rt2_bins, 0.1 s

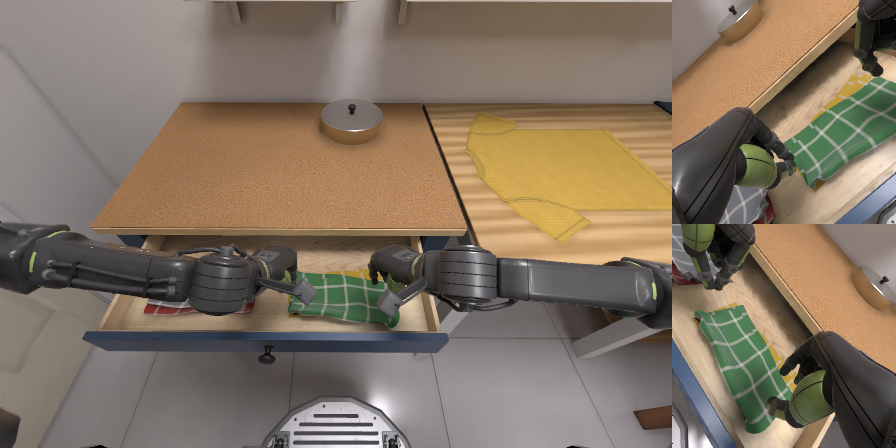R 357 -89 801, -5 7 -100, 89 46 -1, 18, tips 15 24 124, 15 70 125, 6 43 74, -10 40 66, -22 39 60. L 364 91 800, -2 -9 -100, -98 21 0, 0, tips 15 -41 124, 17 -52 126, 6 -44 74, -10 -41 66, -21 -39 60. Base. Head 0 50. Camera 103 1 1308, 64 0 -77, 0 -100 0

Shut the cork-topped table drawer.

0 127 128 128 128 128 128 208 128 128 128 128 128 128 128 128 128 128 128 128 128 128 128 127 128 128 128 128 128 255 127 133 130 127 123 131 128 128 128 128 128 128 128 128 128 115 122 128 128 128
